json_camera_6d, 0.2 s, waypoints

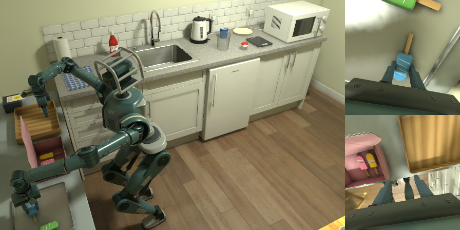R -735 -15 1683, 0 81 59, -43 -53 73, 59. L -662 442 1367, -1 80 60, -84 31 -44, 35. Base. Camera 2000, 0 -81 -59
{"right": {"position": [-0.735, -0.015, 1.683], "rotation": [-0.905, 0.254, -0.342, -0.425, -0.532, 0.732], "gripper": 0.059}, "left": {"position": [-0.662, 0.442, 1.367], "rotation": [0.538, 0.506, -0.674, -0.843, 0.315, -0.436], "gripper": 0.035}, "base": [0.000, 0.000, 0.000]}

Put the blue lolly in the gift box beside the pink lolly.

{"right": {"position": [-0.734, -0.015, 1.683], "rotation": [-0.898, 0.261, -0.353, -0.439, -0.525, 0.729], "gripper": 0.059}, "left": {"position": [-0.661, 0.419, 1.352], "rotation": [0.536, 0.507, -0.675, -0.844, 0.311, -0.436], "gripper": 0.034}, "base": [0.001, 0.000, 0.000]}
